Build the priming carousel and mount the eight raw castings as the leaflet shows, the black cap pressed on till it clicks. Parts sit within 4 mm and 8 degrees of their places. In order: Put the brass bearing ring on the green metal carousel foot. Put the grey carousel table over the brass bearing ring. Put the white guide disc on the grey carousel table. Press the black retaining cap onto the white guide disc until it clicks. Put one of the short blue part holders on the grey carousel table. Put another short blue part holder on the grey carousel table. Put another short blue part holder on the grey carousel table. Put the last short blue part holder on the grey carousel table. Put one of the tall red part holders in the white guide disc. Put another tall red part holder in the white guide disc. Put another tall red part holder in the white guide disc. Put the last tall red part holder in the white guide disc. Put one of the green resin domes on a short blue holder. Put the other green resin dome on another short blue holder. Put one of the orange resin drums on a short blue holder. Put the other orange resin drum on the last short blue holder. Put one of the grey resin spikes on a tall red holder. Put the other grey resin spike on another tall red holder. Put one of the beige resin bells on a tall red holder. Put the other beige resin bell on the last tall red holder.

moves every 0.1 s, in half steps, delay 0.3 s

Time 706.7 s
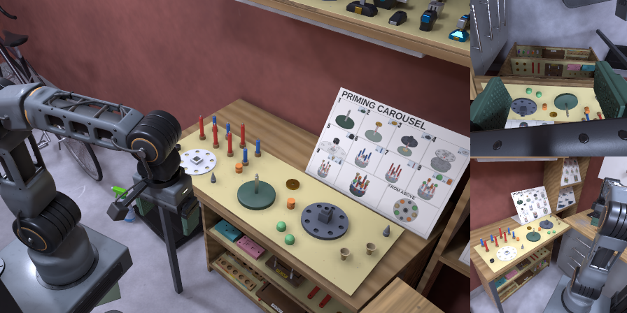C539 R466651384501600499413501549094e385603411

hold
B500500498
B501500491
B501500481
B502500471
B502500462
B503500454
R499500498 B503500446
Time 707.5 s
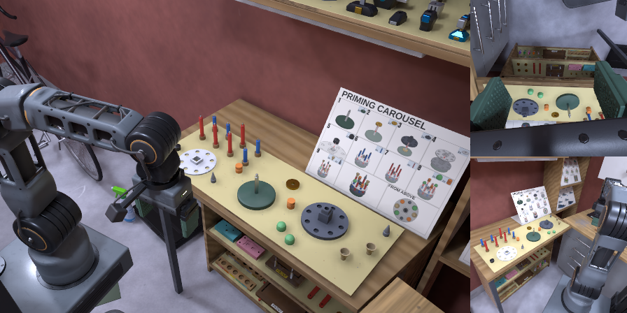C539 R466651382501600499414501551094e386603411

B504500439
B504500433
B505500428
B505500423
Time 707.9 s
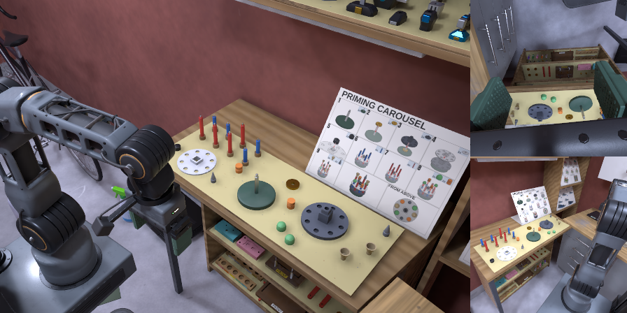C539 R464651372501600499421501562094e388603411

B505500419
B505500417
B506500416
R502500499 B506500415
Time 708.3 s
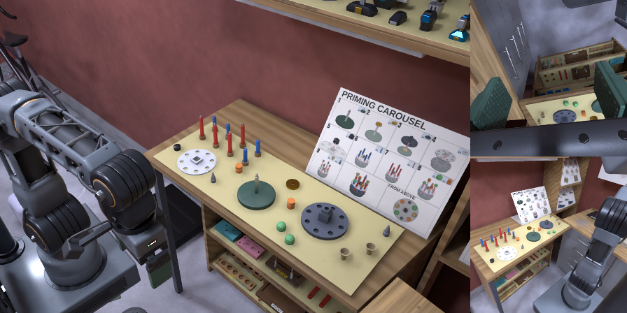C539 R457651357500600499436501577094e392603411

B506500415
B505500417
B505500420
B505500425
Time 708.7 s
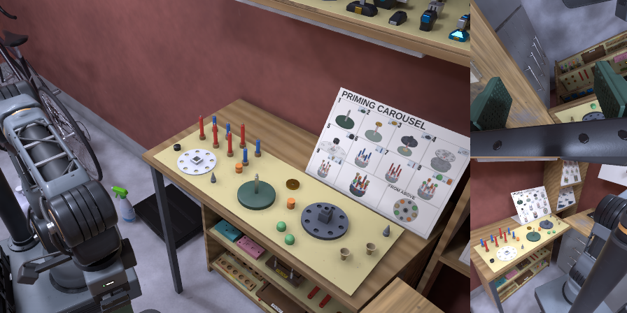C539 R447651341500600499456501590094e396603409

B505500430
B504500436
B504500443
B503500451
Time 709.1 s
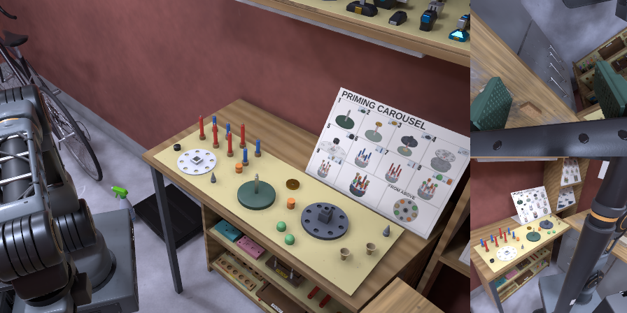C539 R433651328500600499478501598094e399603406

R501500502 B503500459
B502500468
B502500477
B501500486
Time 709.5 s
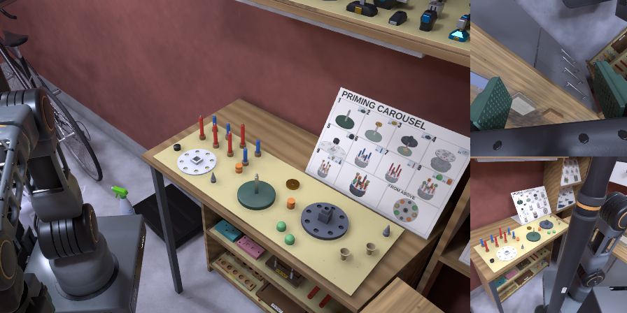C539 R421651321500600499495501600094e401603404

R503500500 B502500496
B510500508
B523500522
B537501533
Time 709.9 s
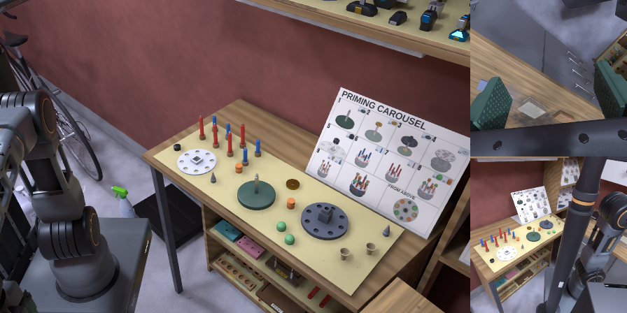C539 R415651319500600499503501600094e402603403

B549502542
B557502548
B561503550
B561503551
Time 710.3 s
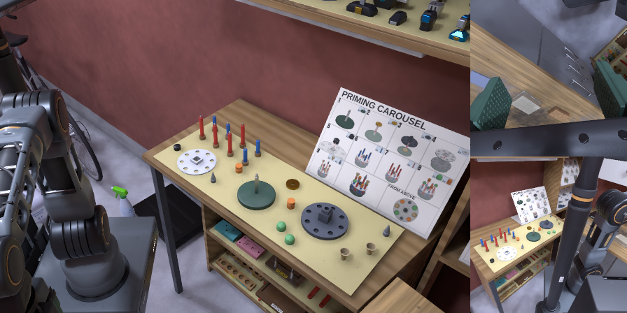C539 R429651321500600499497501600094e411603404

B556502547
B548502539
B536501531
B523501519
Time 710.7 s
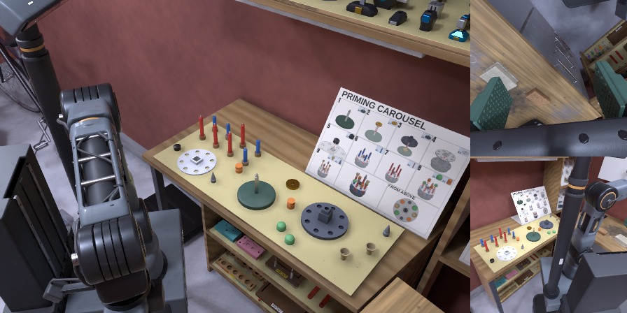C539 R466651329500600499483501598094e435603409

hold
hold
hold
hold
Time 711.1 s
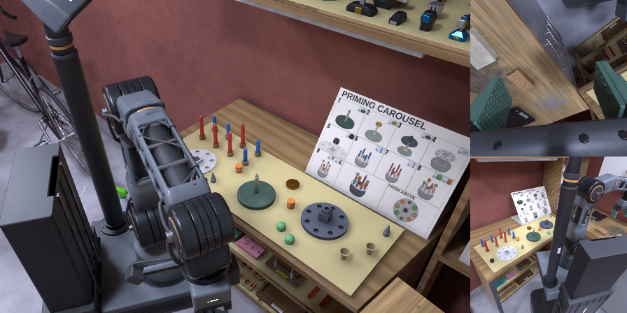C539 R489651337500600499473501596094e451603413

hold
hold
R504506515500500503500 B500500500
R511512532498502504500
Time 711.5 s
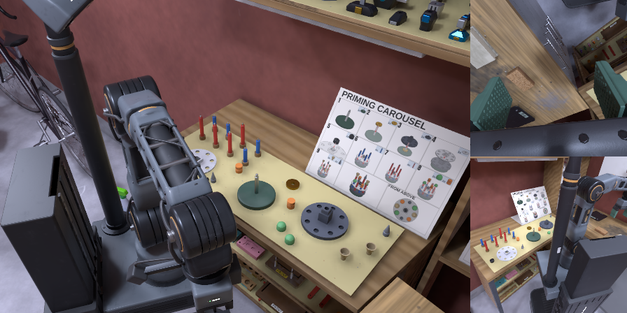C539 R488651337500600499474501596094e451603414

R518520549499502506500
R523526563499502508500
R529532578498504511500
R532536589497504512500
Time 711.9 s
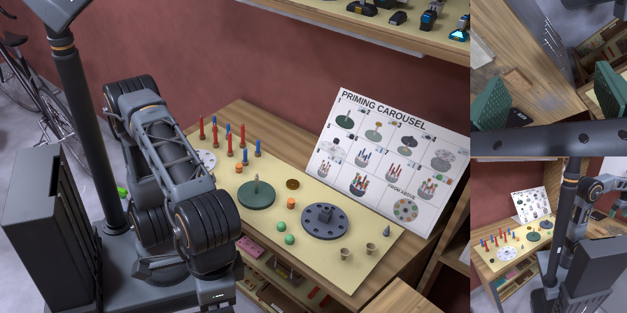C539 R490652340499600499474501597094e450603416

R530538593498504511500
R530538593498504511500
R533538593498504511500
R534538595498504511500
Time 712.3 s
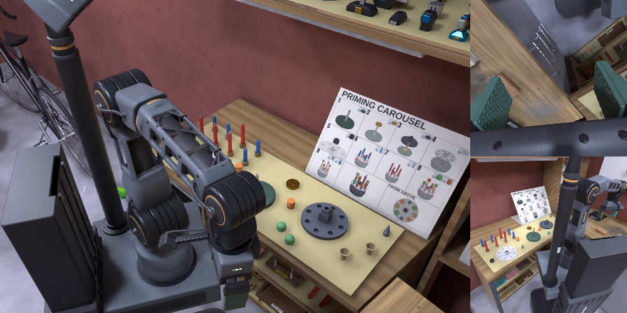C539 R495658356491600497476501597094e444604421

R533538593498504511500
R533536593500504513500
R533536593500504513500
R536538593500504513500
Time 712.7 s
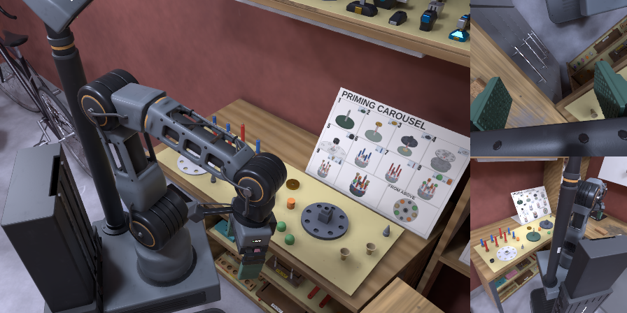C539 R502667376483598495479501598094e438605420

R536538593500504510500
R536538593500504510500
R534538595501506512500
R534538595500506513500
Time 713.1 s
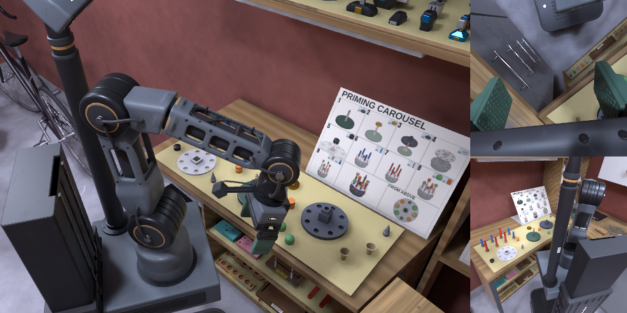C539 R509674396473596494482501598094e442604414

R534538595500504513500
R536538596501504512500
R537538595501504512500
R537538595501504512500
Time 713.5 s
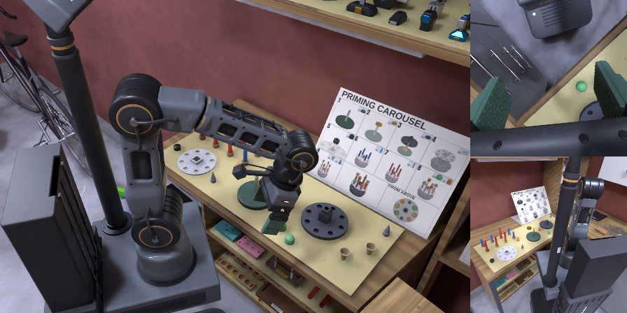C539 R516683416465594494485501599094e455603413

R536538593500506513500
R534538595500506513500
R536538596501504512500
R537538595500504510500
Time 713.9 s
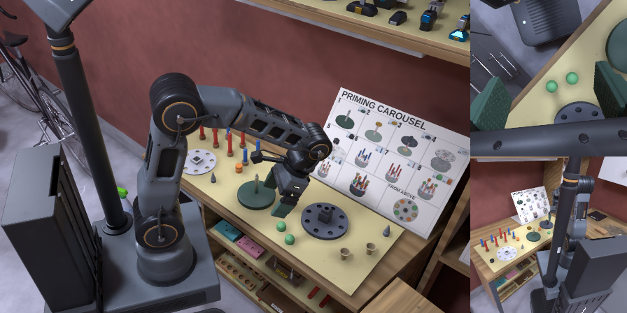C539 R523690436457590494487501599094e472606418

R537538595501504512500
R536538596501504512500
R536538596501506512500
R535538592501506512500
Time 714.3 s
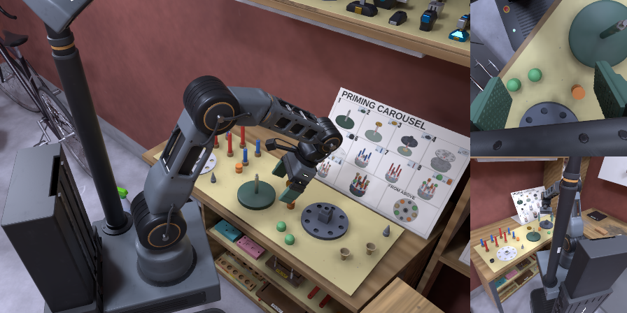C539 R530698456449586494490501600094e488614429

R531534580501504512500
R525528566502502509500
R519520548501502504500
R513512530502502503500
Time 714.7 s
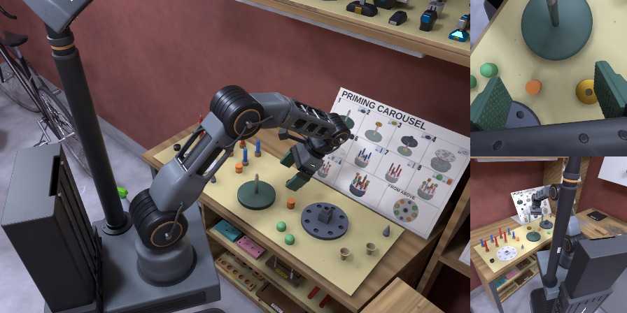C539 R537706476441581496494501600094e500627440

R508506514501502502500
hold
hold
hold
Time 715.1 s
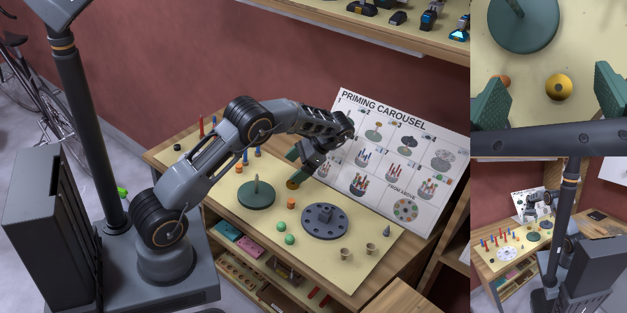C539 R540711487437578496495500600094e506637447

R498512501500500500478
R495524504
R494538502
R497546502
